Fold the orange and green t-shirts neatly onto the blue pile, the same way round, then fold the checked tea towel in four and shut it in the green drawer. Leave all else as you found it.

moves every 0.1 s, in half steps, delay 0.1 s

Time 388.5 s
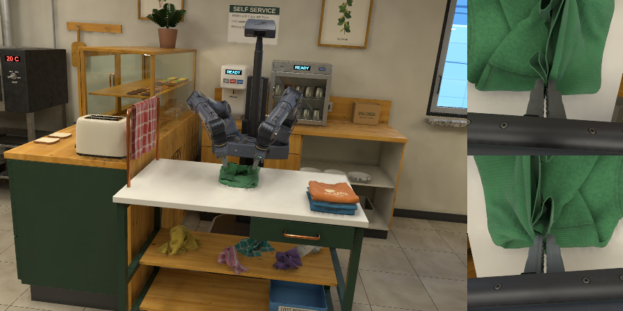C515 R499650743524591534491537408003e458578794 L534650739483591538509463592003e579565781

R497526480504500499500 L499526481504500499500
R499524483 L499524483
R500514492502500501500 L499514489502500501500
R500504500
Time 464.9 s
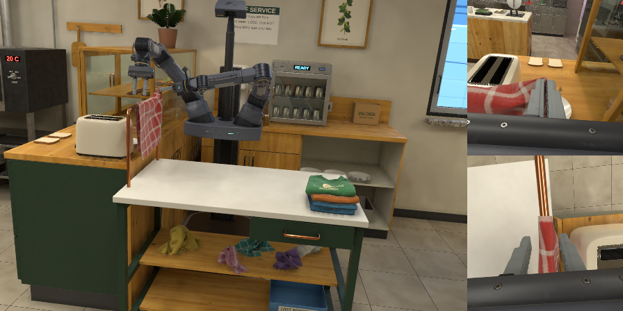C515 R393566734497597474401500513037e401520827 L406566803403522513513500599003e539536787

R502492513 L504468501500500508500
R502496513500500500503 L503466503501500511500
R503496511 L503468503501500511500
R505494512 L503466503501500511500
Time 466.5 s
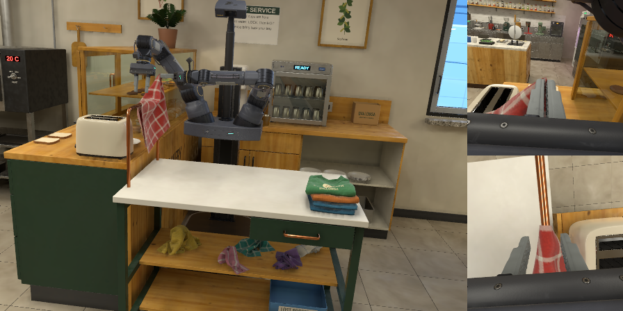C515 R394563740497597474401501513040e401516833 L407548803401503513513500599003e542542784

hold
hold
hold
hold
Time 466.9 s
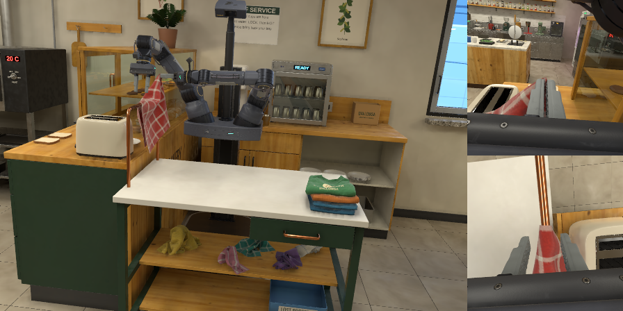C515 R394563740497597474401501513040e401516833 L407548803401503513513500599003e542542784

hold
hold
hold
hold
hold
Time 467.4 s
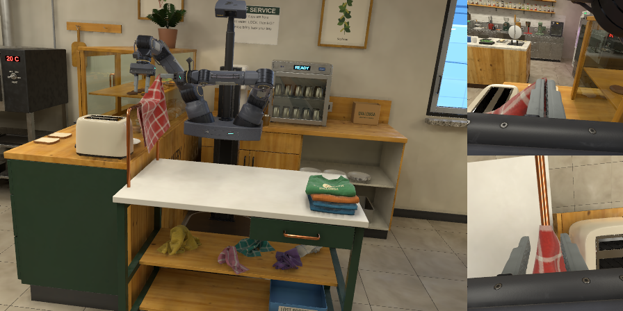C515 R394563740497597474401501513040e401516833 L407548803401503513513500599003e542542784

hold
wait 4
B500502500
B500512500
B500526499
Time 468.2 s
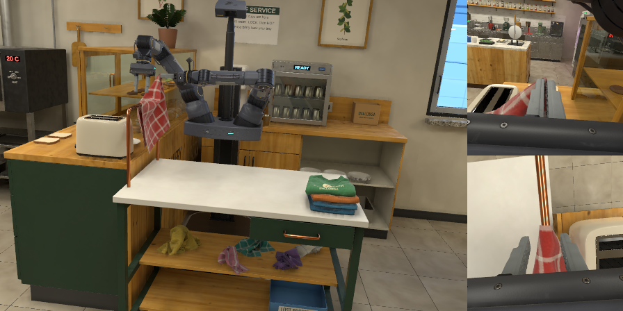C515 R394563740497597474401501513040e401516833 L407548803401504513513500599003e543542784

B500540499
B500551499
B500556499
B500558498
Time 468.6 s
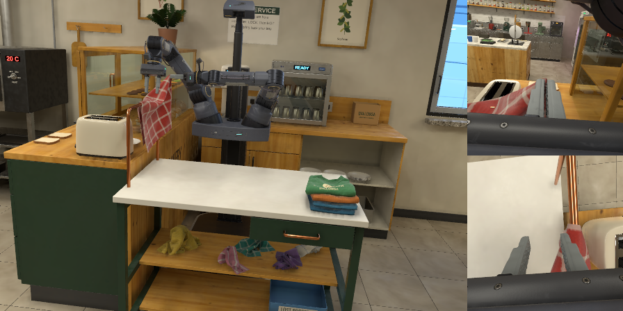C515 R410563738497597474401500513040e417516831 L423548801401503513513500599003e559542782

B500554498
B500545499
B500532500
B500518500
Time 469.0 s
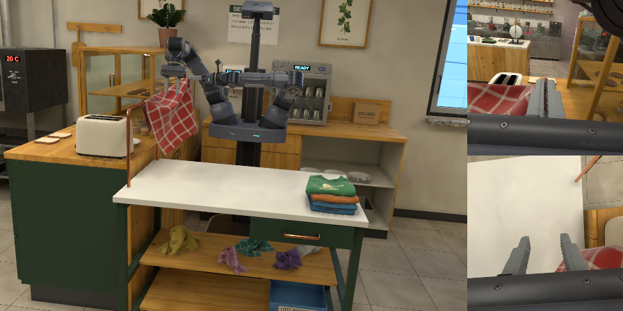C515 R433563735497597474401500513040e439516828 L446548799401503514514500599003e580542779

hold
hold
hold
hold
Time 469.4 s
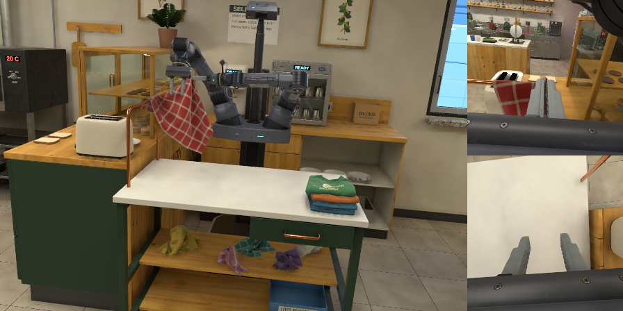C515 R436563735497597474401500514040e443516828 L449548798401504514514500599003e585542778

hold
R503498503
L510498501
L530494496499500496500
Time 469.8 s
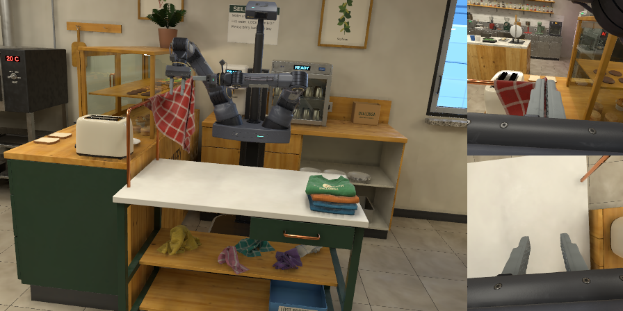C515 R436563735497597474401500513040e443516828 L450548798401503514514500599003e586542778

L546492490498502493500
L551492490498502493500
L549492489500500494500
L546492490500500492500
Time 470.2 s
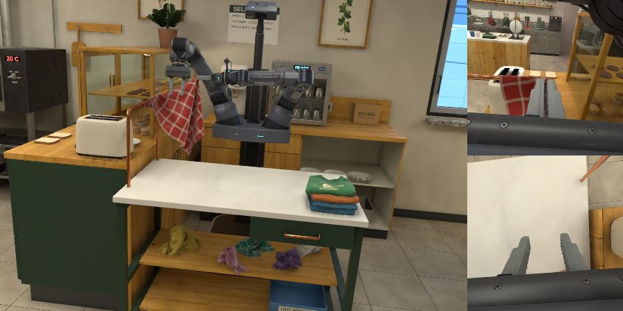C515 R436563735497597474401501513040e443516828 L459547796401508514514500599003e596536781

L546492490498502491500
L548492491498502493500
L551492490500502494500
L549490489500500494500
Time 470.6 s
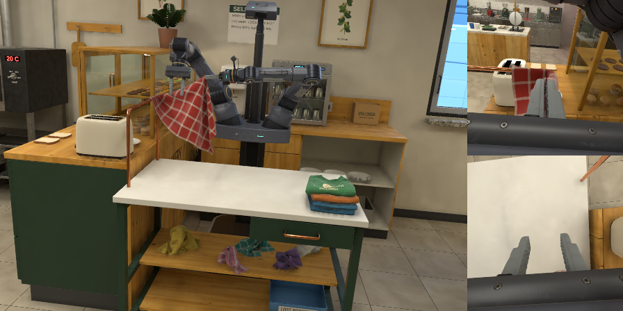C515 R436563735497597474401501513040e443516828 L468545793402514515515500599003e603533785

L549490489498500493500
L550488492498502491500
L551486488498502491500
L553484488498500491500
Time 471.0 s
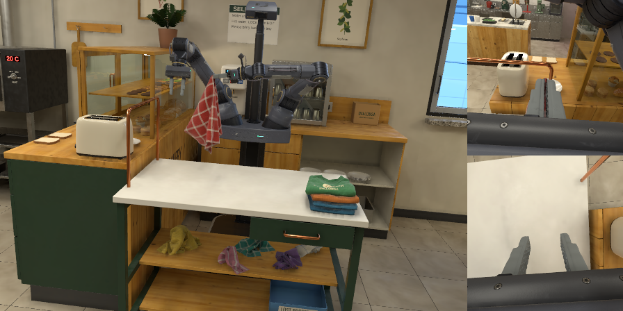C515 R436563735497597474401501513040e443516828 L478544790403519515515500599003e613529790

L553486488498500491500
L551484490498500491500
L551484488498500491500
L551484488498500491500
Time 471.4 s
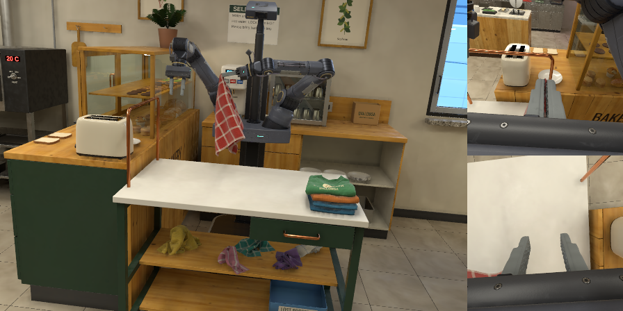C515 R436563735497597474401500513040e443516828 L489540787405526515515500599003e622526798

L549486487498500491500
L551486488498500491500
L551486488500500492500
L551484490500500492500
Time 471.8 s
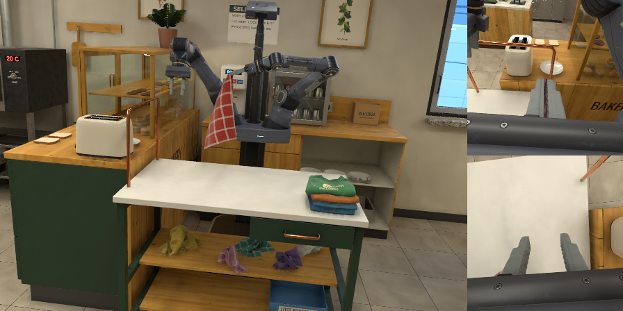C515 R436563735497597474401500513040e443516828 L501537784407533514515500599003e628523805

L551486490498502491500
L551484488498500491500
L551486488498500491500
L549486489498500491500
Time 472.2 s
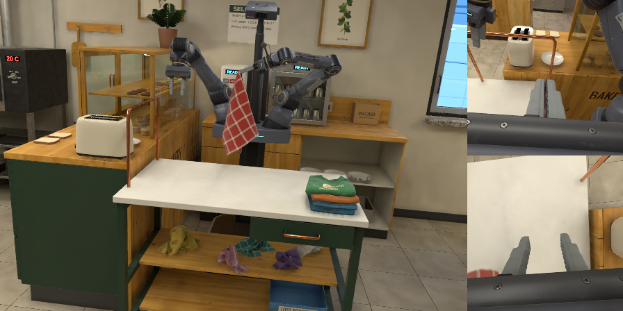C515 R436563735497597474401500513040e443516828 L512534780409539514515500599003e633521812

L549486489498500491500
L551484488498500491500
L551484488498502491500
L551486490498502491500
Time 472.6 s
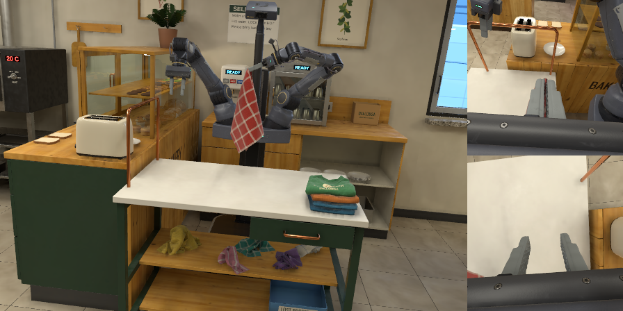C515 R436563735497597474401500513040e443516828 L523531777412545513515500599003e636519817

L541488493498500491500
L520494497
hold
L499500502
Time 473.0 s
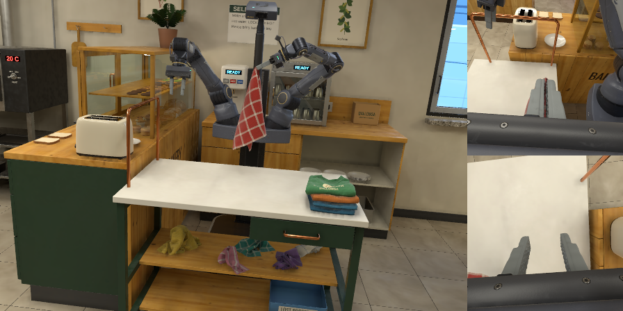C515 R436563735497597474401500513040e443516828 L531529775414550513515500599003e636518820

hold
hold
hold
L499500504
